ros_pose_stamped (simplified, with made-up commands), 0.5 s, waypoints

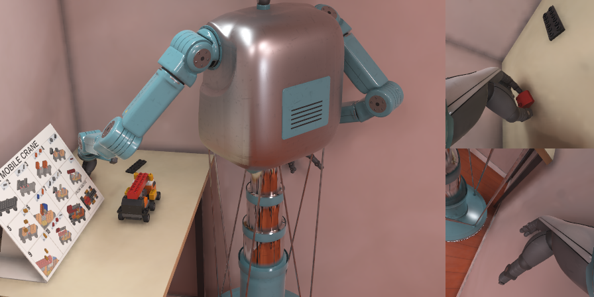R 93 -275 -12, -28 -30 -91, 87 33 -38, 96, tips 15 -12 123, 21 106 124, 4 106 125. L 461 421 16, 15 27 -95, -89 46 -1, 27, tips 15 -18 124, 15 -76 125, 7 -44 74. Base. Camera -1194 1030 982, 72 -52 -45, -59 -81 -1
right_pose: {position: {x: 0.0928, y: -0.2748, z: -0.0115}, orientation: {x: -0.541, y: -0.814, z: 0.209, w: 0.033}}
right_gripper: {position: 0.0960}
right_thumb: {thumb_x: 0.0150, thumb_y: -0.0120, thumb_z: 0.1231}
right_index: {index_x: 0.0212, index_y: 0.1057, index_z: 0.1242}
right_middle: {middle_x: 0.0040, middle_y: 0.1062, middle_z: 0.1253}
left_pose: {position: {x: 0.4610, y: 0.4210, z: 0.0159}, orientation: {x: -0.512, y: 0.845, z: 0.077, w: 0.133}}
left_gripper: {position: 0.0267}
left_thumb: {thumb_x: 0.0148, thumb_y: -0.0180, thumb_z: 0.1240}
left_index: {index_x: 0.0153, index_y: -0.0758, index_z: 0.1252}
left_middle: {middle_x: 0.0065, middle_y: -0.0436, middle_z: 0.0745}
base: {forward: 0.0000, left: 0.0000, turn_left: 0.000}

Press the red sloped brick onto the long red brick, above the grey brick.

right_pose: {position: {x: 0.0930, y: -0.2747, z: -0.0113}, orientation: {x: -0.541, y: -0.814, z: 0.209, w: 0.033}}
right_thumb: {thumb_x: 0.0150, thumb_y: -0.0119, thumb_z: 0.1231}
left_pose: {position: {x: 0.4611, y: 0.4211, z: 0.0160}, orientation: {x: -0.507, y: 0.848, z: 0.080, w: 0.132}}
left_gripper: {position: 0.0143}
left_thumb: {thumb_x: 0.0150, thumb_y: -0.0264, thumb_z: 0.1241}
left_index: {index_x: 0.0154, index_y: -0.0661, index_z: 0.1253}
left_middle: {middle_x: 0.0067, middle_y: -0.0436, middle_z: 0.0740}
base: {forward: -0.0004, left: 0.0002, turn_left: 0.000}
